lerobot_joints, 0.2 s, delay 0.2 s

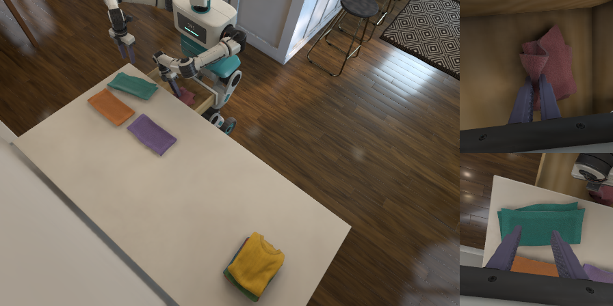R joints 104 41 -83 98 -78 104 -126, 455 -189 982, 0 -1 -100, -9 100 -1, 53. L joints 84 -14 -117 87 -89 93 -80, 305 9 708, 1 49 -87, 3 87 49, 11. Torso joints 280. Base. Camera 1099 901 2128, -42 -23 -88, -62 78 9
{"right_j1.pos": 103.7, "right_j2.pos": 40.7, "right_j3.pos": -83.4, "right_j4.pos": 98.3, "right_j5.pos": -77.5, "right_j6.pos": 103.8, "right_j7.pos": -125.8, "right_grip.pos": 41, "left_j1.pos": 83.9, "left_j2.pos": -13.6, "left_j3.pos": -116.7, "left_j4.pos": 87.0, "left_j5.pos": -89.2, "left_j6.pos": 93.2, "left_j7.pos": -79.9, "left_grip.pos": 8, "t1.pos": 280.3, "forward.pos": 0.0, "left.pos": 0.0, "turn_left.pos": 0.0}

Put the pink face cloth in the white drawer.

{"right_j1.pos": 103.7, "right_j2.pos": 40.7, "right_j3.pos": -83.4, "right_j4.pos": 98.3, "right_j5.pos": -77.5, "right_j6.pos": 103.8, "right_j7.pos": -125.9, "right_grip.pos": 41, "left_j1.pos": 82.7, "left_j2.pos": -15.9, "left_j3.pos": -117.6, "left_j4.pos": 83.9, "left_j5.pos": -89.4, "left_j6.pos": 93.7, "left_j7.pos": -80.2, "left_grip.pos": 4, "t1.pos": 280.2, "forward.pos": 0.0, "left.pos": 0.0, "turn_left.pos": 0.0}
